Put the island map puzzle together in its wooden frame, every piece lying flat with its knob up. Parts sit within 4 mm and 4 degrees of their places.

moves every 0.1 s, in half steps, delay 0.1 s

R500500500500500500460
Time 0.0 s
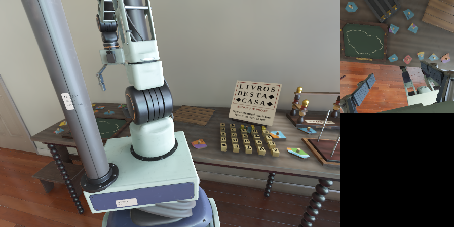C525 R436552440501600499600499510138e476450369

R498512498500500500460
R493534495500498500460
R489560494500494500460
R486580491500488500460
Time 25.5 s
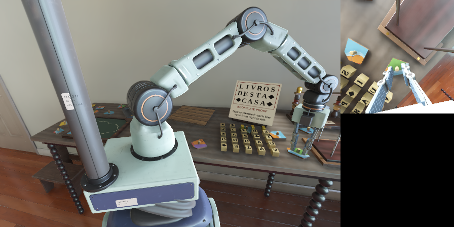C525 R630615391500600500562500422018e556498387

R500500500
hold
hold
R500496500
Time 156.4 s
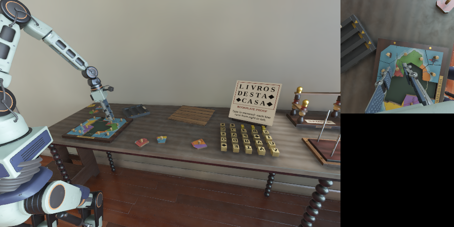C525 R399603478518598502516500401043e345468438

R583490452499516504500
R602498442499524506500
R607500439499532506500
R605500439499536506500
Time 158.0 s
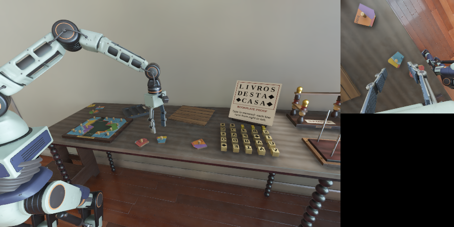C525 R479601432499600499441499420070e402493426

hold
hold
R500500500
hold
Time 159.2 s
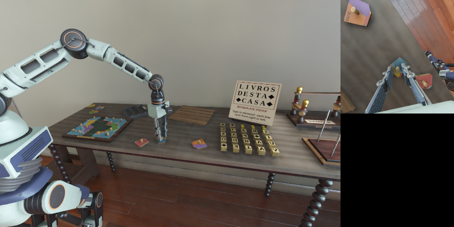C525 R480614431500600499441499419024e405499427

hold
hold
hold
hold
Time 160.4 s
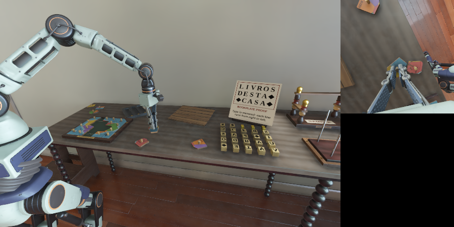C525 R468601439500600500455500411010e395487428

R430500543500442502500
R435498539500440502500
R439500539500442500500
R437500539500442500500
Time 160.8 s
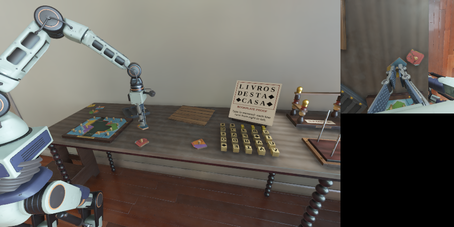C525 R453601448500600499498499400010e386479429

R437500539500442502500
R439500539500440502500
R437500539500440500500
R439500537500442500500
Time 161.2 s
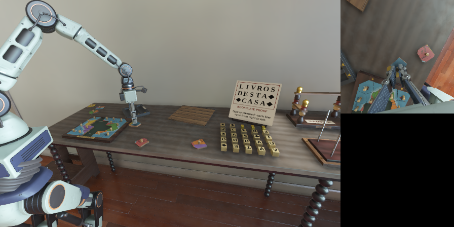C525 R440601456500600500541500409010e380474428

R437500539500442502500
R437500539500442502500
R437498539500440500500
R437500537500442500500
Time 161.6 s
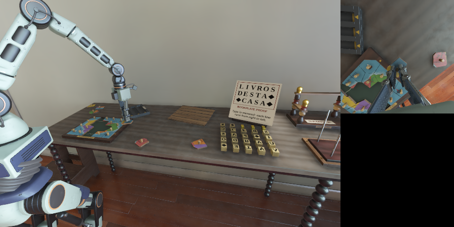C525 R426601464500600500576500435010e375471428

R437500539500442500500
R437500537500442500500
R437500537500440500500
R437500539500442502500
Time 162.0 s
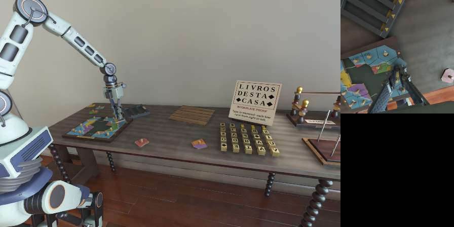C525 R412601472500600500597500475010e371469428

R439500539500444502500
R439500539500442500500
R437500539500440500500
R435500539500442500500
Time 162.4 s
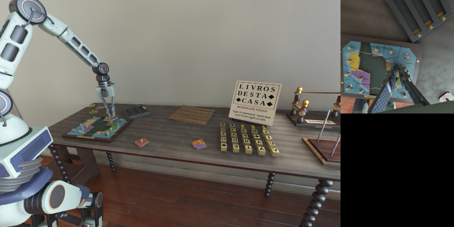C525 R397601482500600499597500525010e367468430

R428500543500444500500
R417500550500446500500
R419502549500460500500
R426508544500476502500
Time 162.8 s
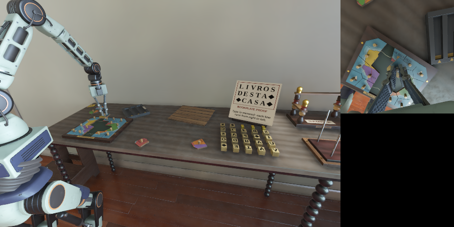C525 R383601491501600499582500557010e364468432

R442518532500488502500
R470530519
R488528509
R497520503
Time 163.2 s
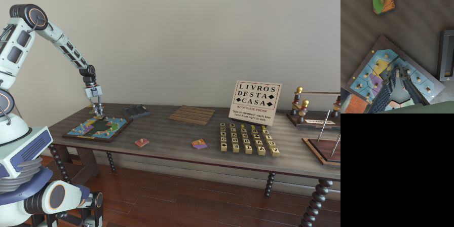C525 R372606497500600499577501564010e360472438

R500508500
R500504498
hold
hold
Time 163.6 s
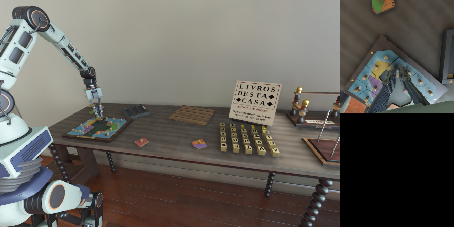C525 R372608497500600499577501563010e361473440

hold
R500502500500498500500
R500506500
R500510498500498500500
R500512498
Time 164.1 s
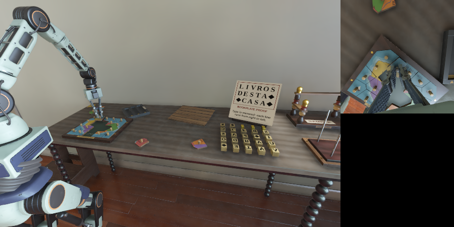C525 R372609497500600499577501564010e361473440

R500512500
R500510502
R500508502
R500508500
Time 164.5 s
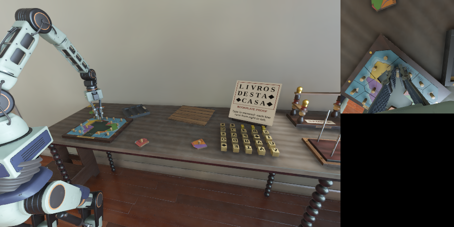C525 R372611497500600499576501565010e361474441

R500506500
hold
hold
R500504500500500500519
hold
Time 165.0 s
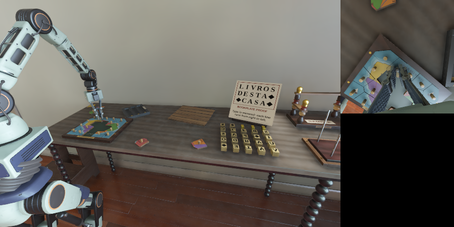C525 R372612497500600499576500565011e361475442

hold
hold
hold
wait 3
R500478500
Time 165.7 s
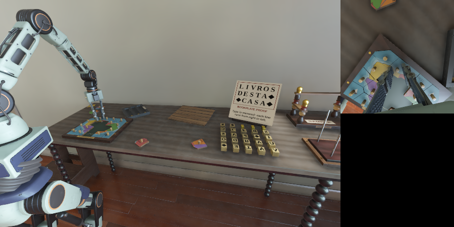C525 R372612497500600499576501565030e361475442

R498456502500500500540
R491452512
R480462529500502500500
R461474556502508502500
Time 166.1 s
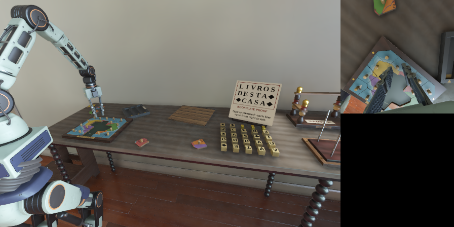C525 R371605498500600499576500564036e360472439

R446486578505518503500
R435496593508528506500
R434500597510534508500
R434498597514538507500
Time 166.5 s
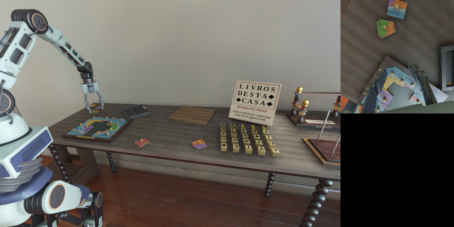C525 R361601514498600503584500554070e355476445

R434500597515538505500
R431500600515540505500
R432500600515540503500
R434498599515538503500
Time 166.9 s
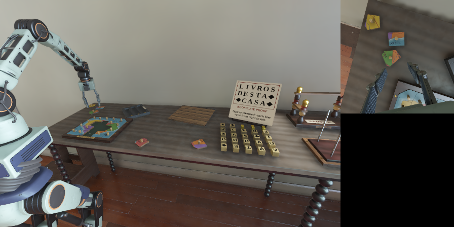C525 R346601535496599513596500528070e346483453

R434498597515538503500
R434500599515538501500
R434500597514536499500
R443500585512526499500
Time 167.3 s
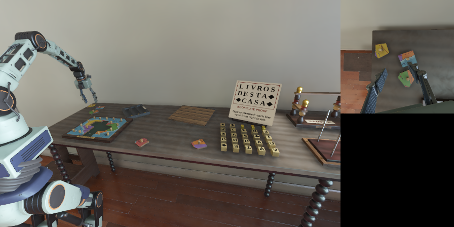C525 R330601559502597524600499496070e330499464

R451500573510516498500
R464500557506508499500
R472500541504504499500
R489500523
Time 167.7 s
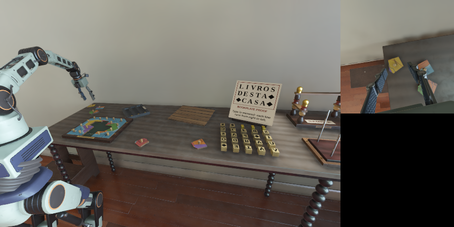C525 R321601573506596528599498485070e324512468

hold
R500500502
hold
hold
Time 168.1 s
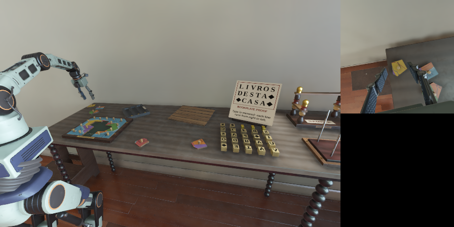C525 R319601576506595529599498484070e324517470

hold
R500530500500500502460
R500558498
R502564500
R500548500
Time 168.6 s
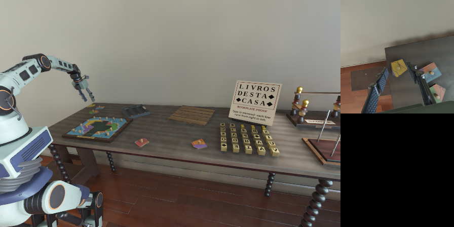C525 R319607576506595529599499484057e324519470

R500526500
R500512500500500500476
R500502500
hold
